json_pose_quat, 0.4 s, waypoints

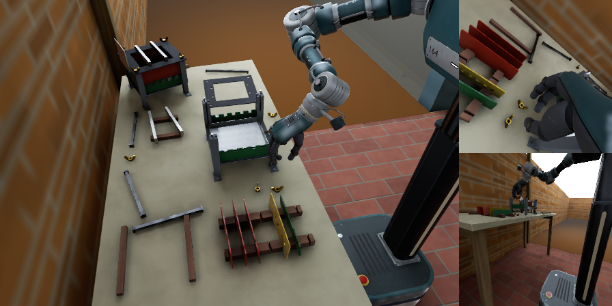R 489 17 954, 0 0 -100, 100 0 0, 24, tips 15 32 124, 24 80 126, 6 61 125, -10 40 66, -21 39 59. Base. Camera 738 644 1594, -10 -72 -68, -98 18 -4
{"arm": {"position": [0.489, 0.017, 0.954], "rotation": [0.001, 0.708, 0.706, 0.002], "gripper": 0.024, "thumb": [0.015, 0.032, 0.124], "index": [0.024, 0.080, 0.126], "middle": [0.006, 0.061, 0.125], "ring": [-0.010, 0.040, 0.066], "little": [-0.021, 0.039, 0.059]}, "base": [0.000, 0.000, 0.000]}

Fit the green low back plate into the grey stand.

{"arm": {"position": [0.502, 0.102, 0.910], "rotation": [0.007, 0.708, 0.706, 0.010], "gripper": 0.013, "thumb": [0.015, 0.036, 0.122], "index": [0.024, 0.069, 0.125], "middle": [0.006, 0.058, 0.124], "little": [-0.022, 0.039, 0.059]}}
